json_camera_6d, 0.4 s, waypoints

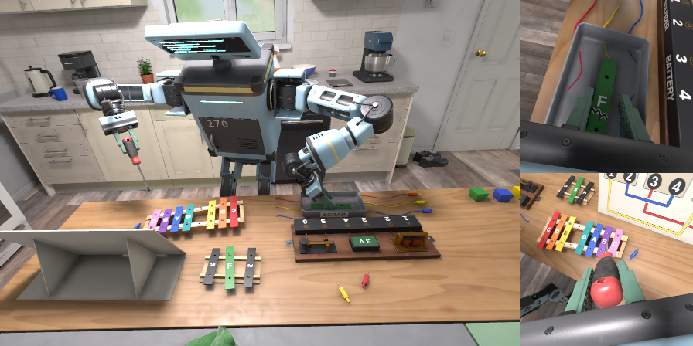R -447 -86 887, 42 91 -5, -81 35 -47, 32. L 260 103 947, 71 62 35, -5 53 -85, 36. Base. Camera 637, -5 -85 -53
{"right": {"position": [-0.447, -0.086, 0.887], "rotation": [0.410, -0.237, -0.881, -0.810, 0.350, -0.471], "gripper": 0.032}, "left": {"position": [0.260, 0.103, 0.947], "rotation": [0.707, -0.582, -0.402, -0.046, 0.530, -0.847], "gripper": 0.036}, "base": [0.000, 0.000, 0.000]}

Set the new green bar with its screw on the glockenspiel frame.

{"right": {"position": [-0.447, -0.086, 0.887], "rotation": [0.410, -0.237, -0.881, -0.810, 0.350, -0.471], "gripper": 0.000}, "left": {"position": [0.228, 0.073, 0.902], "rotation": [0.743, -0.604, -0.288, 0.044, 0.474, -0.879], "gripper": 0.036}, "base": [0.000, 0.000, 0.000]}
